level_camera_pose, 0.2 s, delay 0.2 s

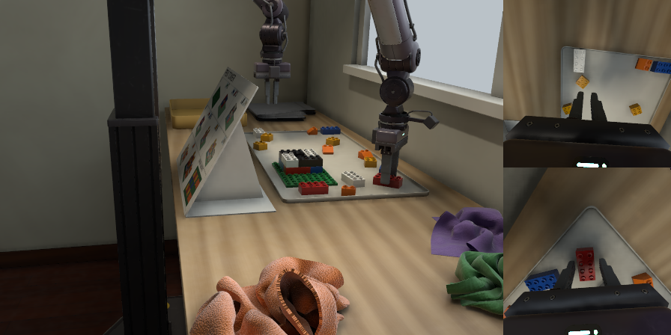R 334 366 1140, -1 100 0, -52 -1 -85, 46. L 65 258 1601, 0 100 0, 98 0 17, 13. Base. Camera 394, 0 29 96, 100 -1 0
R584592535499600500448499415046 L516564650500600500598500517013 B500500500

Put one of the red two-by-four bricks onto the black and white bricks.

R584592535500600500448500415006
